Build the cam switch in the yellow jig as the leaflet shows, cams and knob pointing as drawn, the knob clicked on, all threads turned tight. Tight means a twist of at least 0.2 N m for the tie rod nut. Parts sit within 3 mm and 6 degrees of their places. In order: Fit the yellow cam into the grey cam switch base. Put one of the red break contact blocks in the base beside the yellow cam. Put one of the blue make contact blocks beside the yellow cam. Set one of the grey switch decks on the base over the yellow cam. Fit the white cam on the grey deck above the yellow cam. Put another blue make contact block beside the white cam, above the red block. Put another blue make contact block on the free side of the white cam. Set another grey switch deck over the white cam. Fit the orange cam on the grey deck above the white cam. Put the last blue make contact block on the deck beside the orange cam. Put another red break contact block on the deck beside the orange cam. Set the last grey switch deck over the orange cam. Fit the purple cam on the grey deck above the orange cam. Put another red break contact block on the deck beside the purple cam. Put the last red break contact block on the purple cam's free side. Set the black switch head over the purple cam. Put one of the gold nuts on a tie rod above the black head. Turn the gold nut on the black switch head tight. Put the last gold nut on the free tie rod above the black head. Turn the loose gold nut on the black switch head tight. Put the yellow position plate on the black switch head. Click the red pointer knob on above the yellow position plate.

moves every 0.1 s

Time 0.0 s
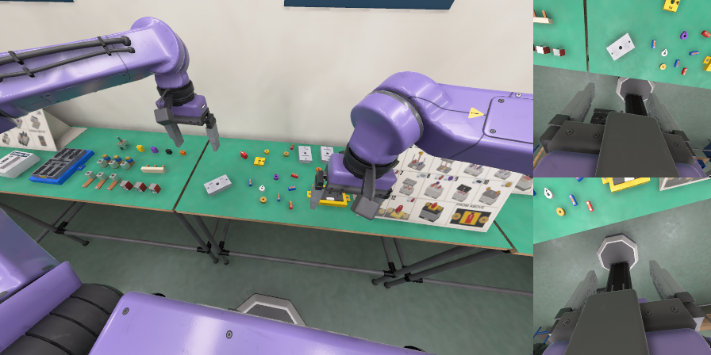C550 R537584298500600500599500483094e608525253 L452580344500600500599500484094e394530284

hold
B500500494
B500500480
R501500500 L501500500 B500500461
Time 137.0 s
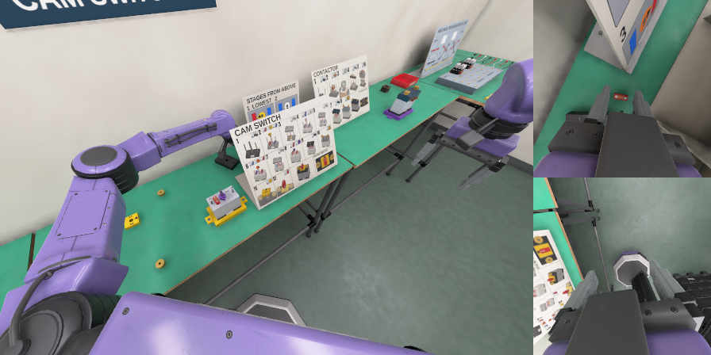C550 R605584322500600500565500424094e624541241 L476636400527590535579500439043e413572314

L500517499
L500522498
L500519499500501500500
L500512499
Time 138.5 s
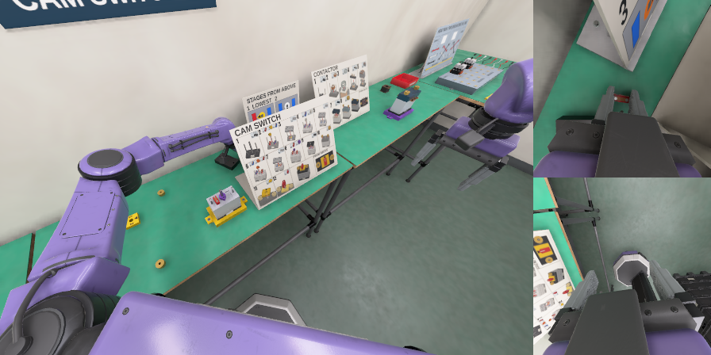C550 R605584322500600500565500424094e624541241 L476642400527590534578500438029e414574314

L494472495e488489495
L487473490e481488492
L478478484e472490487
L471481479e466492483
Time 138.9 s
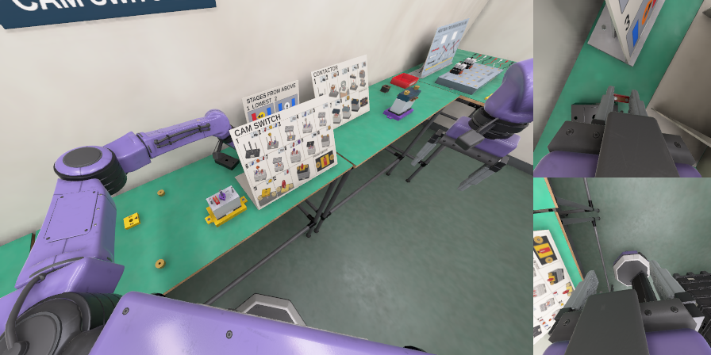C550 R605584322500600500565500424094e624541241 L471633396527590535578501438029e408570312

L468484474
L468484469
L473481456499503500500
L481476443499506500500
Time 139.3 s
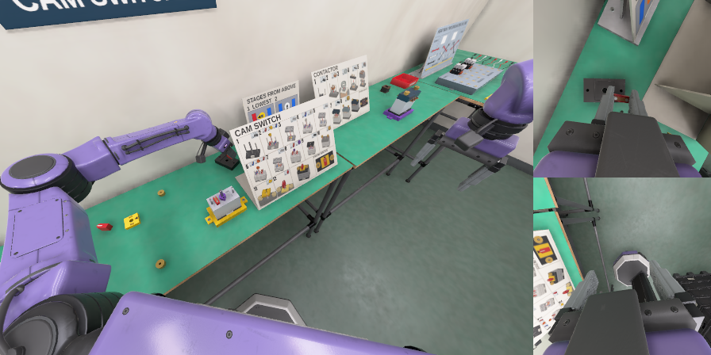C550 R605585322500600500565500424094e624541240 L461627384528590535578500437029e394568303

L492473431499509500500e459494460
L503472425499511500500e465498462
L512473423499512500500
L518474424499513500500
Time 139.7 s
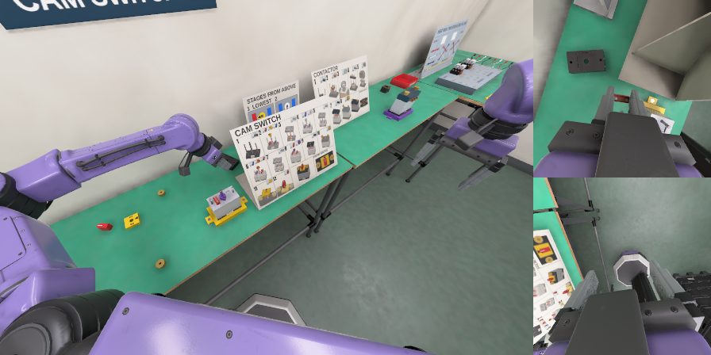C550 R605585322500600500565500424094e624541241 L461618363531590532571500429029e382566290

L520479428499513501500
L519486434499512501500
L515500449499509500500
L510513466499506500500
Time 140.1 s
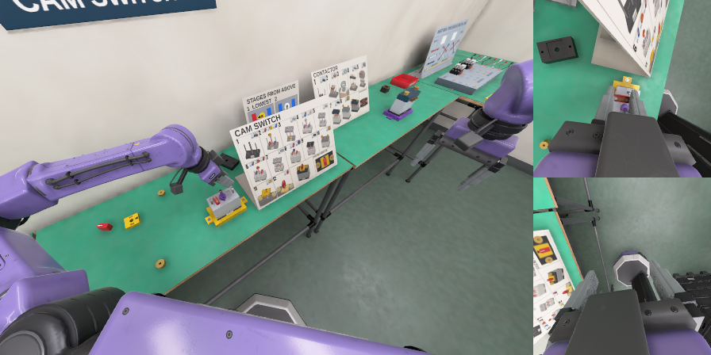C550 R605585322500600500565500424094e624541241 L468614339535590527560501420029e376566283

L506523483
L503524494
L502517498
hold
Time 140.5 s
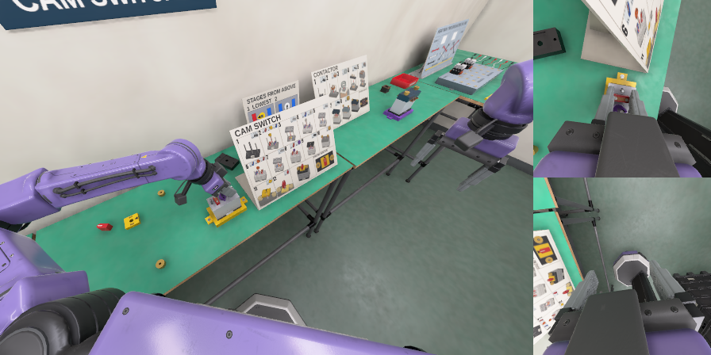C550 R605585322500600500565500424094e624541240 L469621336535590525558500419029e376567282

hold
L499500500
hold
hold
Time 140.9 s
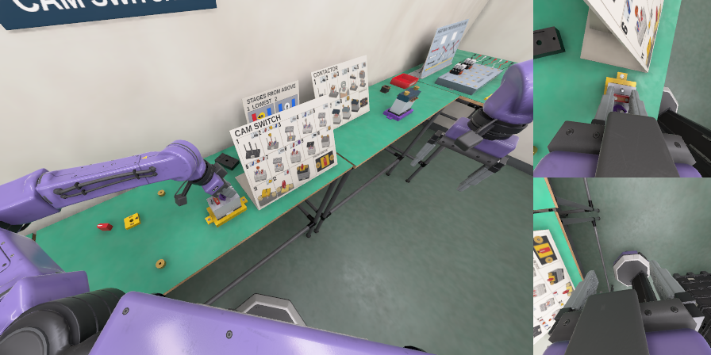C550 R605585322500600500565500424094e624541241 L469621336535590526558500419029e376568282

hold
hold
L500501500
L499503501
L499505501
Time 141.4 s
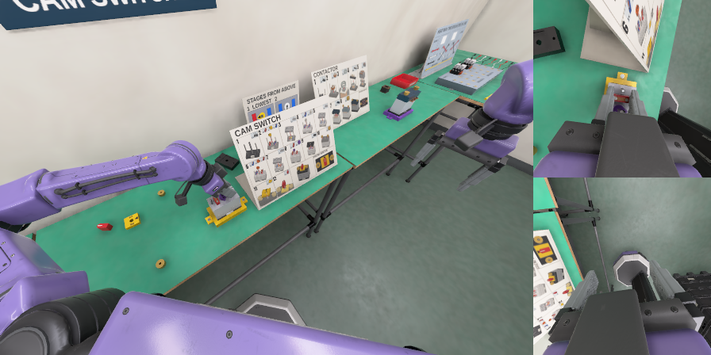C550 R605585322500600500565500424094e624541241 L469621336535590526558500419029e376568282

L499505501
L500505500
L500505499
hold
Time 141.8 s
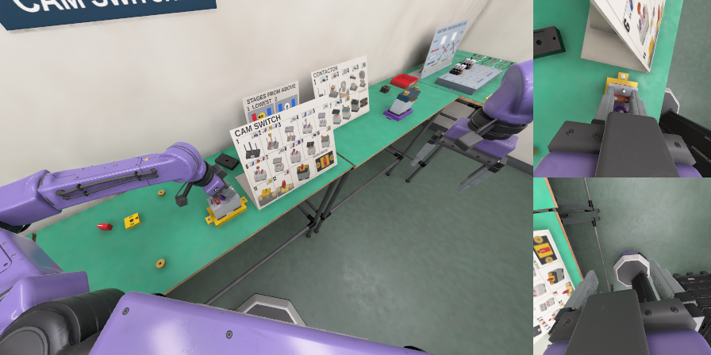C550 R605585322500600500565500424094e624541241 L469623337535590526558501419029e376568282

hold
L500500500499500500500
hold
hold
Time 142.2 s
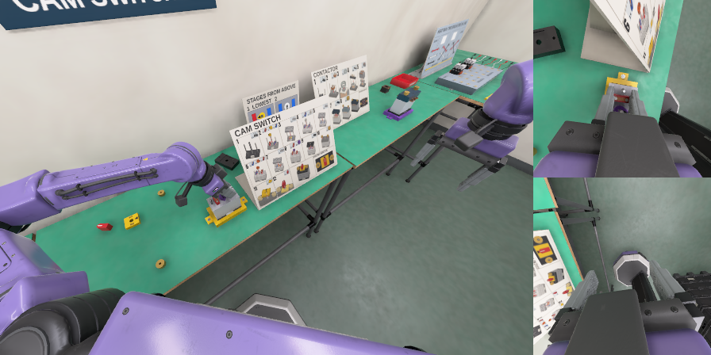C550 R605585322500600500565500424094e624541241 L469622336535590526558501419029e376568282

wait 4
L501501500
hold
L500502501
L499502501
L498501500
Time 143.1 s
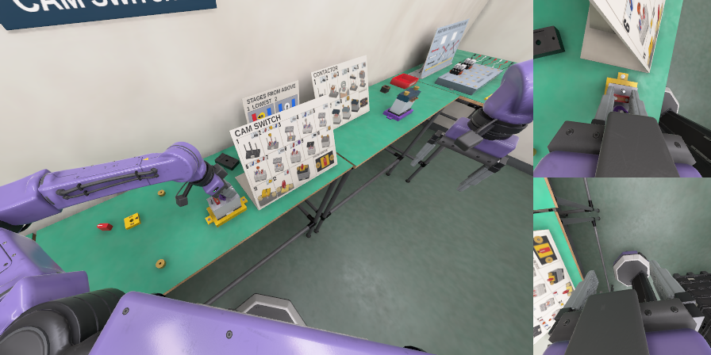C550 R605585322500600500565500424094e624541241 L469623337535590526558501419029e376568282

hold
L498501499
L499501499
L500501498
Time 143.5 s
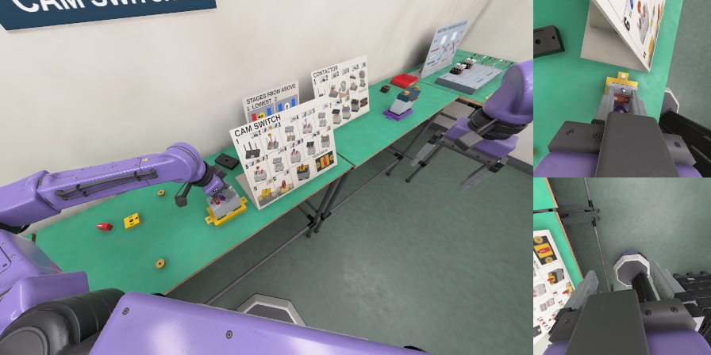C550 R605585322500600500565500424094e624541241 L468623336535590526558501419029e375568281

L501501499
L502500500
L502501501
L501502501
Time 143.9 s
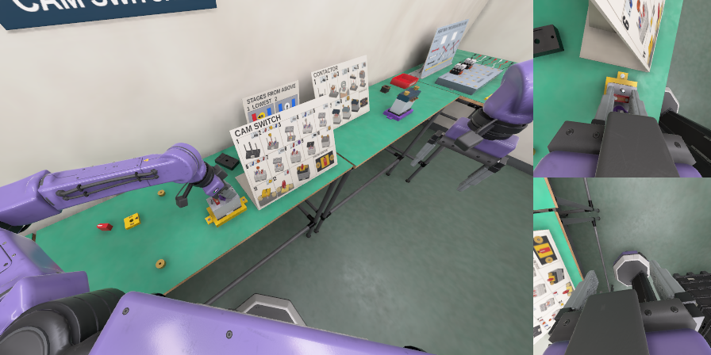C550 R605585322500600500565500424094e624541241 L469623336535590526558501419029e376568282

L499503501
hold
hold
hold
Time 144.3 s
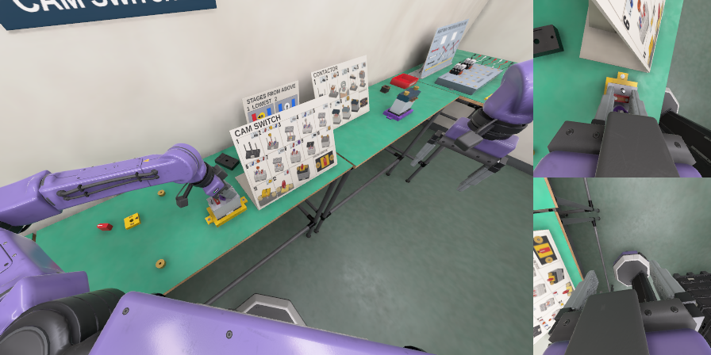C550 R605585322500600500565500424094e624541241 L469623336535590526558500419029e376568282

L499501500500501500510
L499499500500501500509
L500489500
L500477500
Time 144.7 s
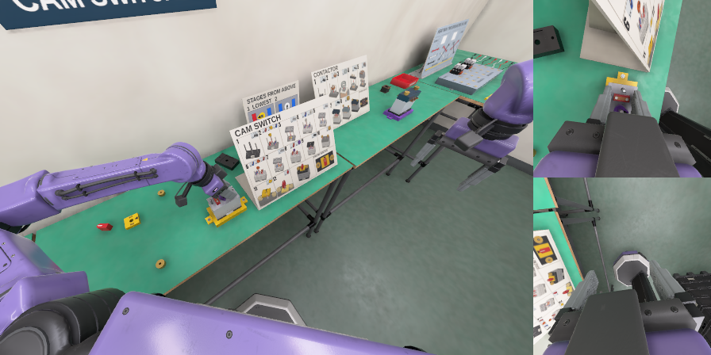C550 R605585322500600500565500424094e624541240 L469622336536590526558500418038e376568281

L500468501
L500467504499502501500
L498478516498508503500
L495493530496516506531
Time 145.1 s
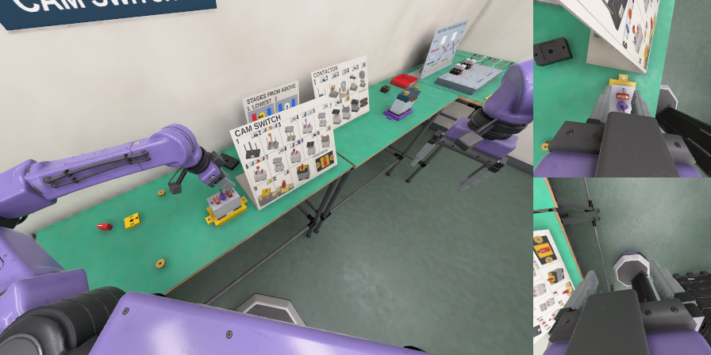C550 R605585322500600500565500424094e624541241 L468612339535591523553501416039e377565283

L492512546495525509500
L490525556495532512500e533499543
L488533562496537514500
L487536564497538515500
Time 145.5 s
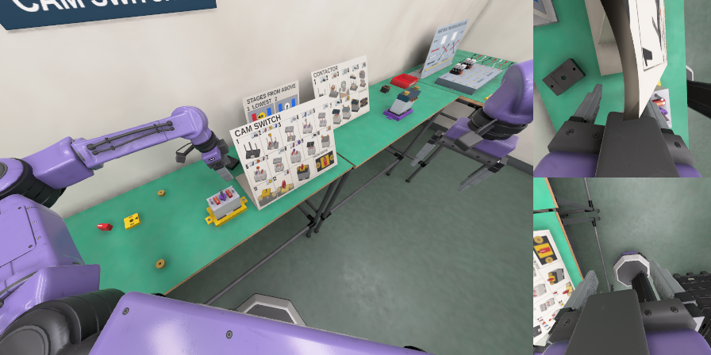C550 R605585322500600500565500424094e624541241 L465620358527596505518500402069e387563295

L487536565499538515500
L486537564501538515500e557517542
L487534561503538515500
L487531555505536514500
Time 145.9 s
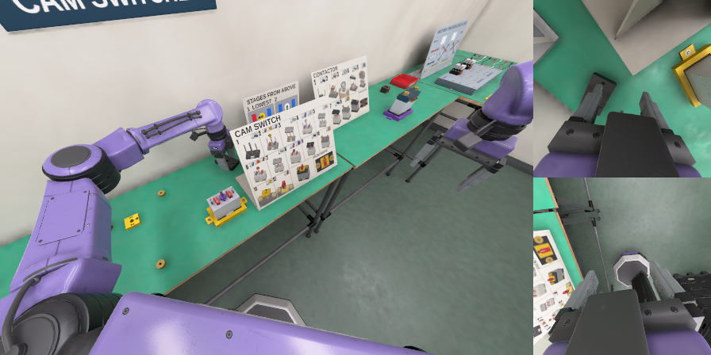C550 R605585322500600500565500424094e624541240 L460633380510599496473499404069e406568310

L490524543505530512500
L492517531505522509500
L496509518503513505500
hold
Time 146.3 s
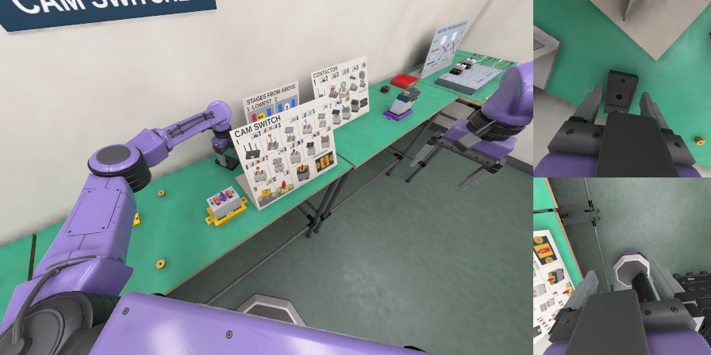C550 R605586322500600500565500424094e624541241 L458638389501600499451499413069e419573316

hold
hold
L499500500
hold
hold
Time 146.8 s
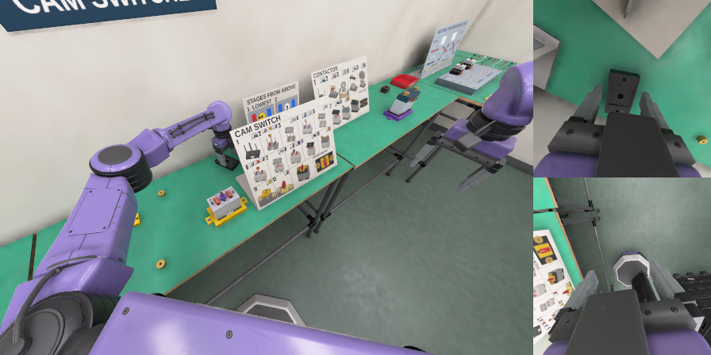C550 R605585322500600500565500424094e624541241 L458638390500600499450500414069e420573316

L500508500501500500500
L500516500
L500520500
L500518500
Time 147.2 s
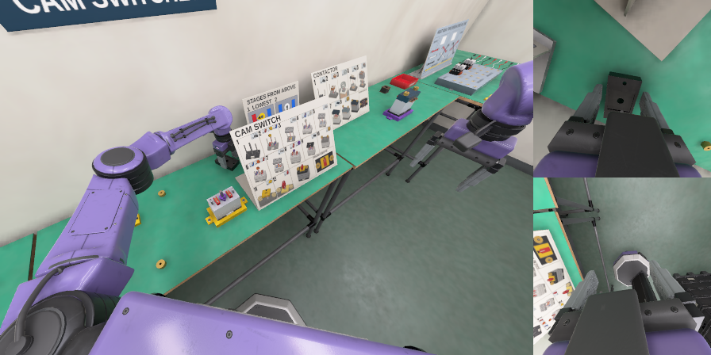C550 R605585322500600500565500424094e624541241 L458643390500600500450500414069e420574316

hold
L500506500
hold
hold
hold
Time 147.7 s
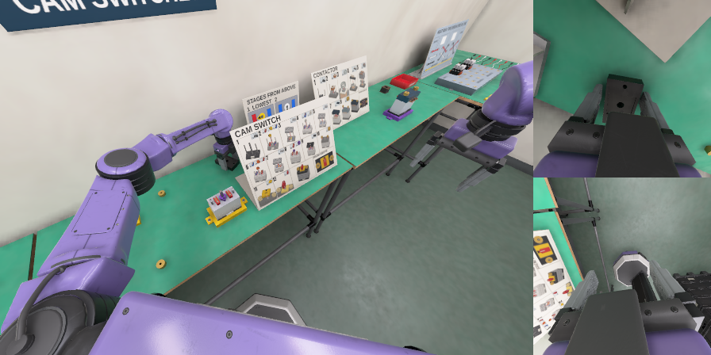C550 R605585322500600500565500424094e624541241 L458645390500600500450500414069e421576316

L500500500500500500460
L500499500500500500460
L500499500500500500460
L500499500500500500490
L500500499500500500490
L500500499500500500490
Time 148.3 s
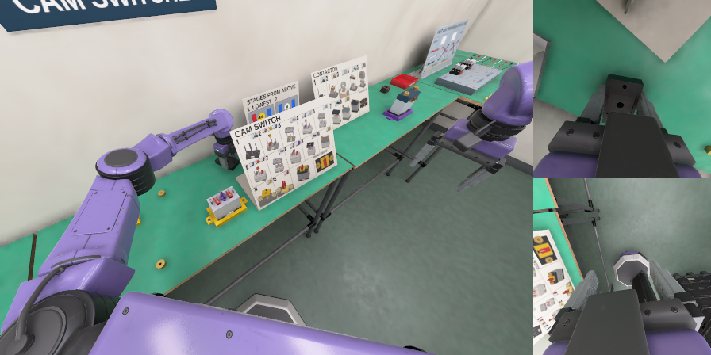C550 R605585322500600500565500424094e624541241 L458645390500600500450500414056e421576316

hold
L499499500
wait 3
L500500500
hold
hold
L500489500
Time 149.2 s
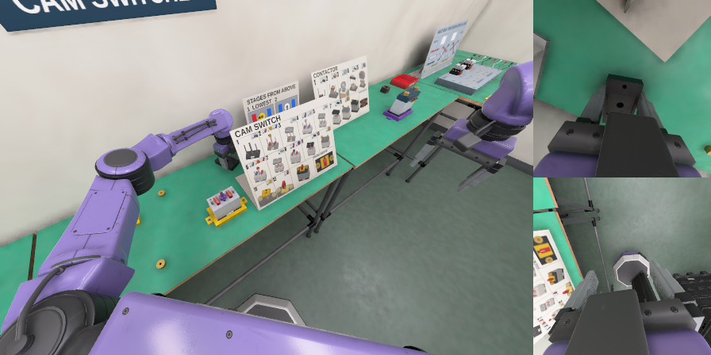C550 R605585322500600500565500424094e624541241 L458645390500600500450500414056e420576316

L500478499e495493499
L496471492
L491473483
L486477473
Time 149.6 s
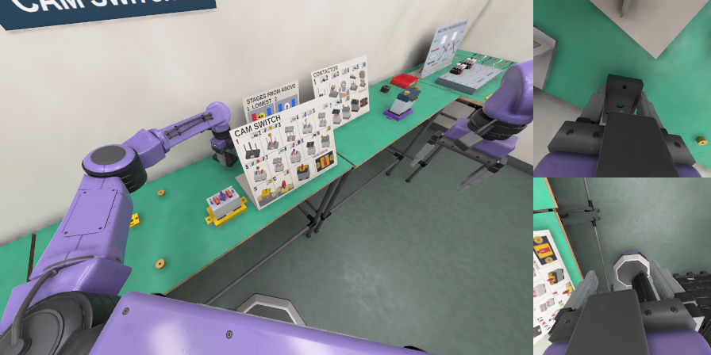C550 R605585322500600500565500424094e624541241 L457637388500600501450501414056e416571315

L482482465
L481484459499498500500
L484482454499494500500e457488474
L493474445499482500500e460485472
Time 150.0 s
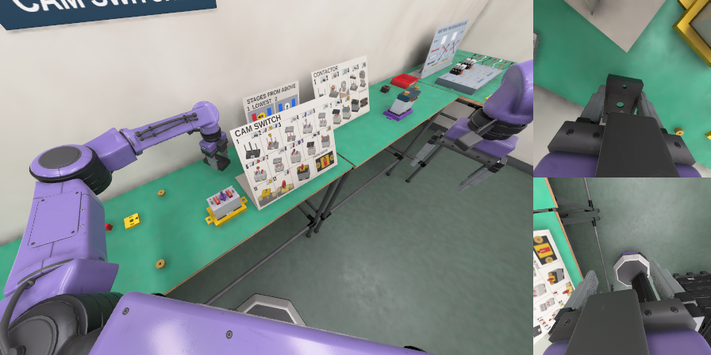C550 R605585322500600500565500424094e624541241 L451631375500600501452501412056e401566308

L503465437499468500500e464482471
L515457434499457500500
L524454434499450500500
L531457437498447500500
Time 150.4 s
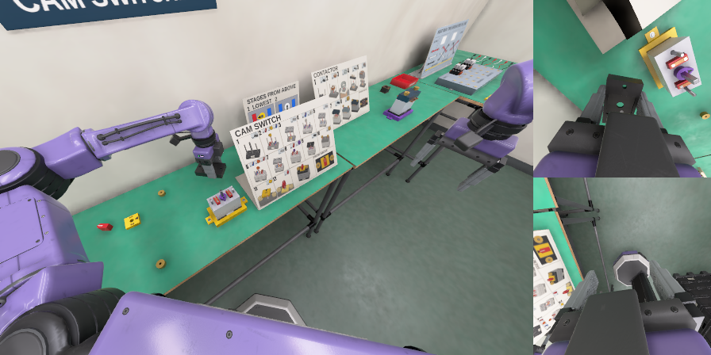C550 R605585322500600500565500424094e624541241 L453620357500600502486502401056e391559298

L533464441498447500500
L529482450498452500500e503477493
L522501462499460500500e504488498
L513517477499474500500
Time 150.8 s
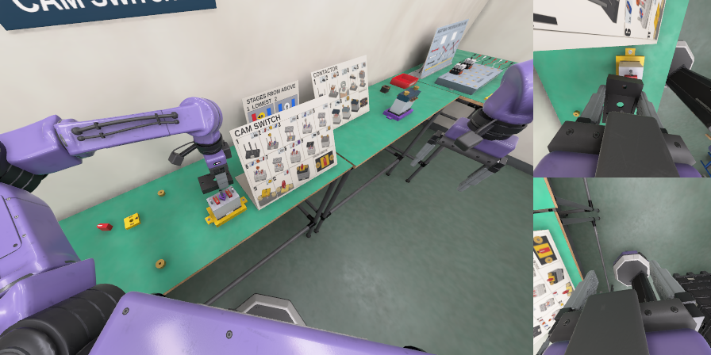C550 R605585322500600500565500424094e624541241 L464609337499600501549501413056e391550296

L506523489
L502518496
hold
hold
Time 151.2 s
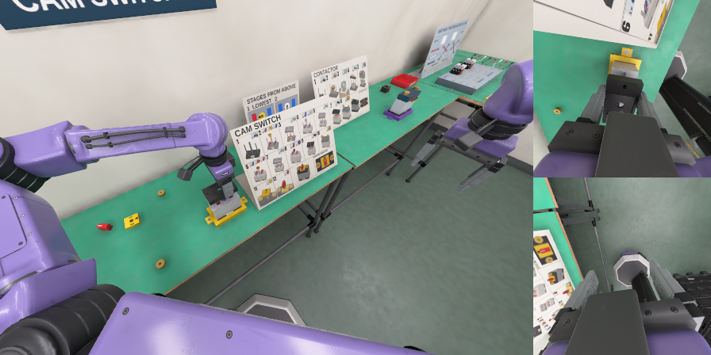C550 R605585322500600500565500424094e624541240 L466616334499600500558500419056e391551296

L500500500
hold
hold
hold
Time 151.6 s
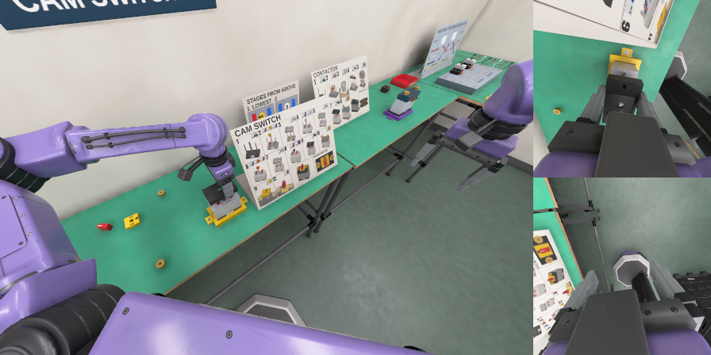C550 R605585322500600500565500424094e624541241 L465616334500600500558500419056e391551296

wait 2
L500501500
L500503500
L500505500
L500506500
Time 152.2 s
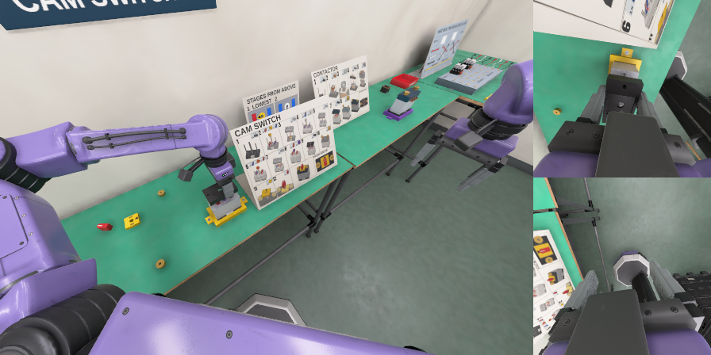C550 R605585322500600500565500424094e624541241 L465616334500600500558500419056e391551296

L500506500
L500506499
L500506499
L500506500
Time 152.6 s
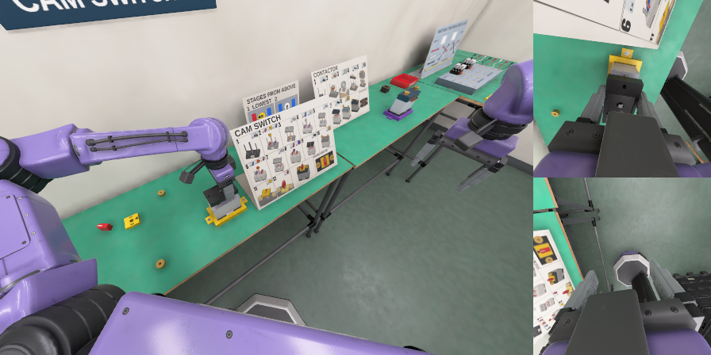C550 R605585322500600500565500424094e624541241 L466619334499600500558500419056e391552297

L500506500
L500506500
L500506500
L500506500
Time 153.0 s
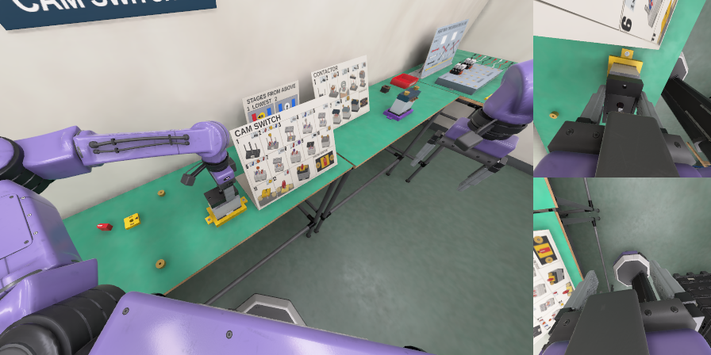C550 R605585322500600500565500424094e624541241 L466621334500600500558500419056e391553297

L500506500
L500506500
L500506500
hold
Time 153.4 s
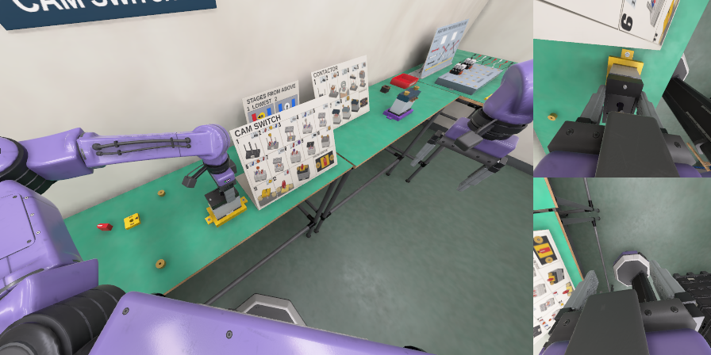C550 R605585322500600500565500424094e624541241 L466623334500600500558500419056e392554297

L500502499
hold
hold
hold
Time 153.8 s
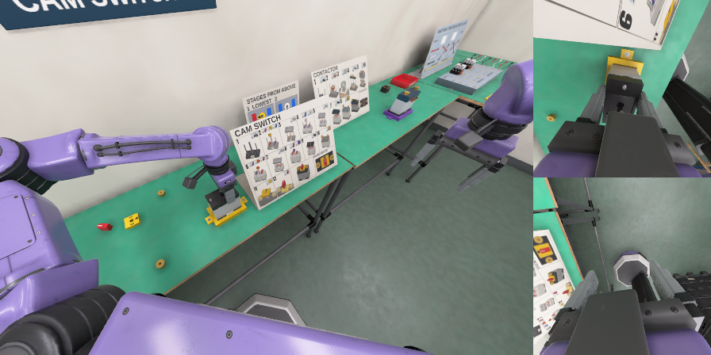C550 R605585322500600500565500424094e624541241 L466624334500600500558500419056e392554298

L500500500500500500510
L500500500500500500508
hold
hold
L500496500
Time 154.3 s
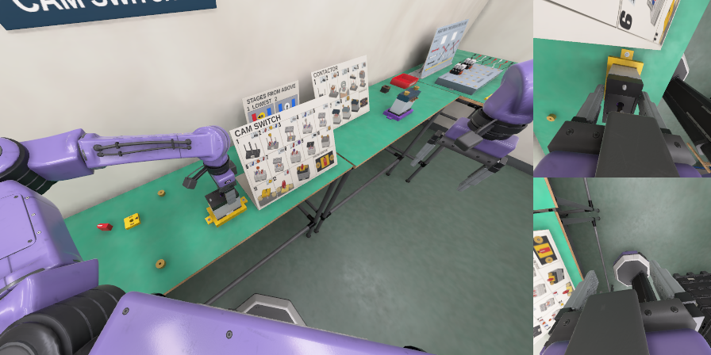C550 R605585322500600500565500424094e624541241 L466624334500600500558500419064e392554298

L500486500
L499476500e498494496
L496468500500499500500
L487469499500497500500
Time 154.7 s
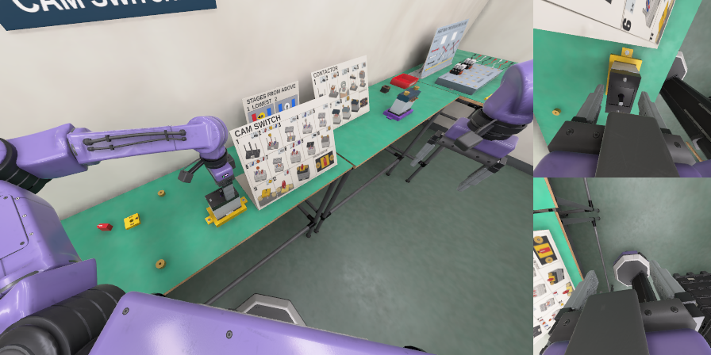C550 R605585322500600500565500424094e624541241 L465617334500600500558500419064e391552296

L470480498500493500500
L452494498499489500474
L437508499499485500500
L429516503500482500500e462535458
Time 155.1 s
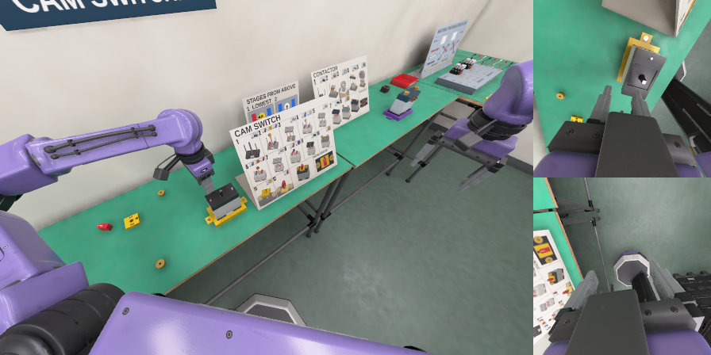C550 R605585322500600500565500424094e624541241 L451613333500600500567500426038e382554287

L427520508500480500500
L426521514500479501500
L427519519500479501500
L428519523500480501500
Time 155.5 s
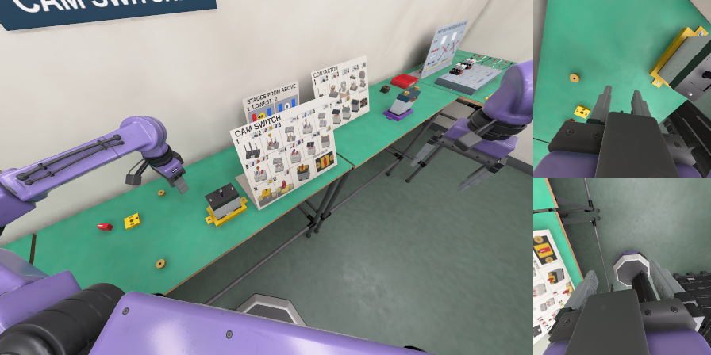C550 R605585322500600500565500424094e624541241 L424620338501600500584500446038e372566274

L429521526500480501500
L432525526500480501500
L441532523500480501500
L454536518500481501500
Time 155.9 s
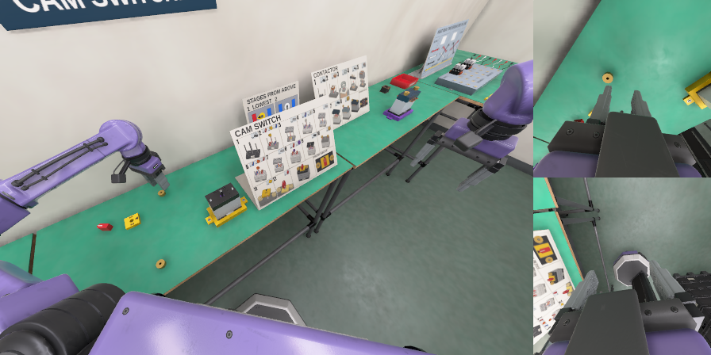C550 R605585322500600500565500424094e624541241 L402629347501600499594499467038e370570269

L471534511500485501500
L484526506501490501500
L494515502
L498507501
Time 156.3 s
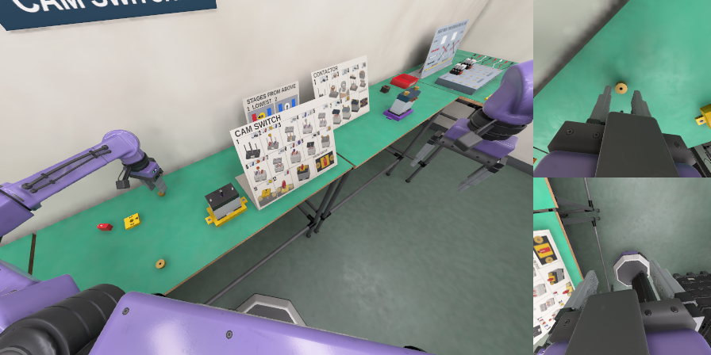C550 R605585322500600500565500424094e624541241 L397637349500600500598500478038e370571270

hold
hold
hold
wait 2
L500509500
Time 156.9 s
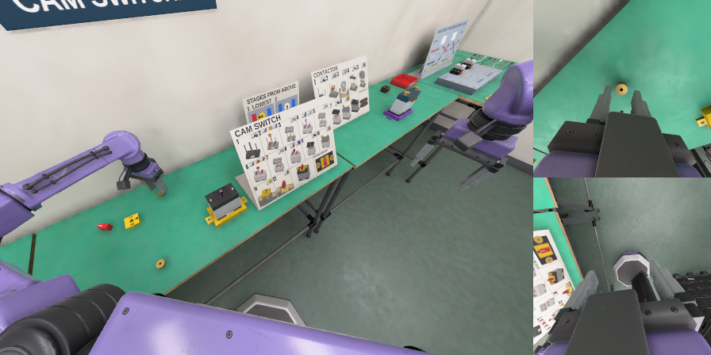C550 R605585322500600500565500424094e624541241 L397638349500600500598500478038e370571270

L499517499
L499522499
L499519499
L500513500
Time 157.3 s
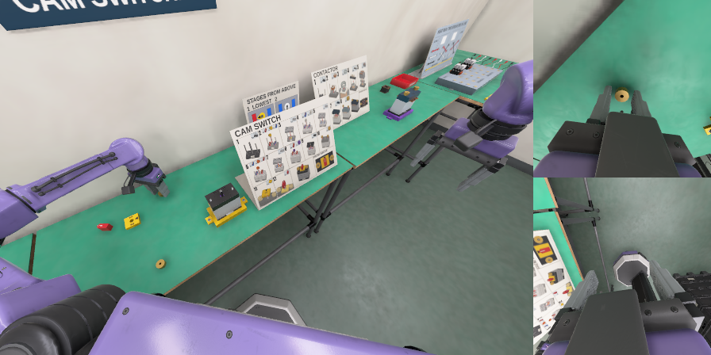C550 R605585322500600500565500424094e624541241 L396644349500600500598500478038e371571271

L500506500
hold
hold
L500500500500500500462
hold
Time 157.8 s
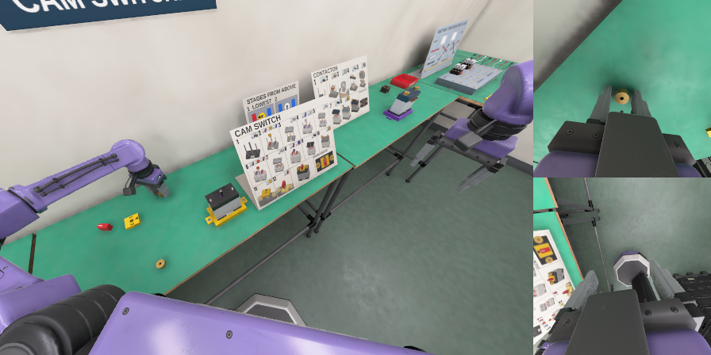C550 R605585322500600500565500424094e624541241 L396645349500600500598500478038e371571271

hold
hold
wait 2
L500489500
L501478499500499500500
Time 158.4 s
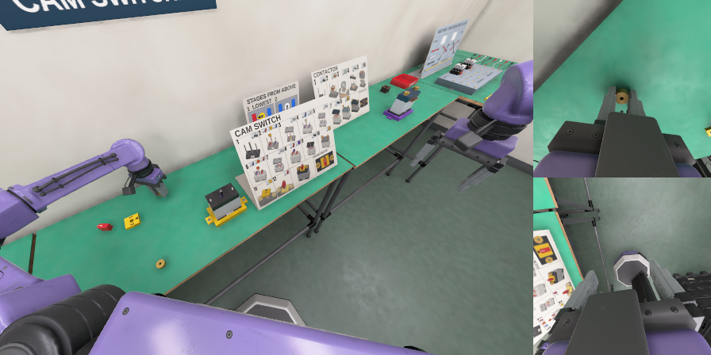C550 R605585322500600500565500424094e624541241 L396644349500600500598500478023e371571271

L508468496500497500500
L517464490500493500500
L533465481500484500500
L548468473499475500500
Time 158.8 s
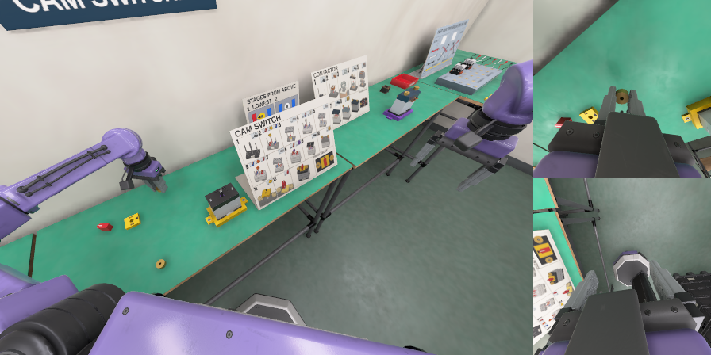C550 R605585322500600500565500424094e624541241 L403632345500600501599500490023e370572268

L558472467499468500500
L563474466499464500500
L565474467500463499500
L566473471499462499500
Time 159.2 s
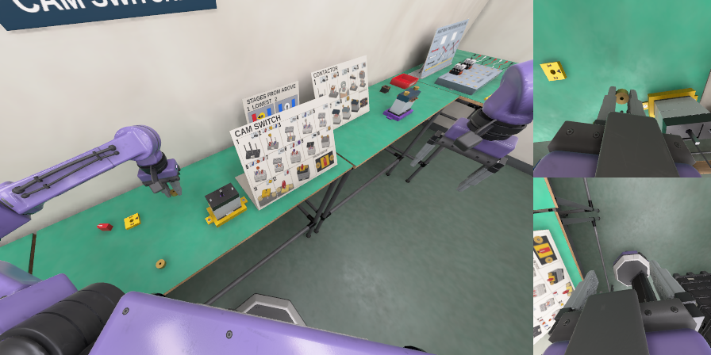C550 R605585322500600500565500424094e624541241 L422624335499600501597501526023e370570269

L566471477499462499500e514472528
L565470483499463500500e519467534
L559476489500466500500e523467534
L549485493500470499500e524469529
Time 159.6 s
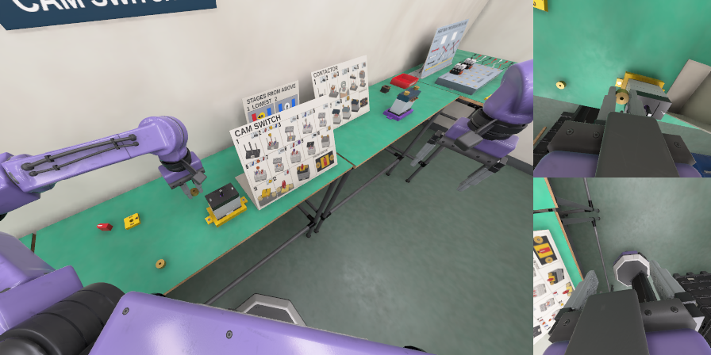C550 R605585322500600500565500424094e624541241 L445613328499600500574501567023e376559279

L533498497500479499500
L518508498500488499500
L508510499
hold
